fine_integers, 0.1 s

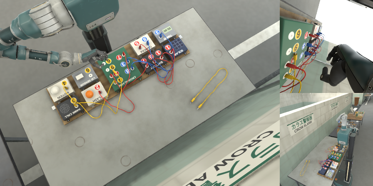R 161 -40 154, 79 51 -34, -52 85 7, 11, tips 17 29 106, 17 66 108, 7 44 74, -10 40 66, -21 39 59. Base. Camera 630 -91 1187, -20 12 -97, 50 86 0
16058,-4033,15438,-4794,18826,4271,1116,1722,2864,10627,1736,6591,10766,668,4368,7354,-972,3994,6580,-2134,3890,5947,0,0,0

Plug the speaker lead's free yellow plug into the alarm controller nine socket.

17157,-3195,14787,-5170,19930,4039,1127,1651,2780,10645,1712,6581,10760,668,4374,7370,-977,3988,6569,-2122,3865,5972,-3,2,1
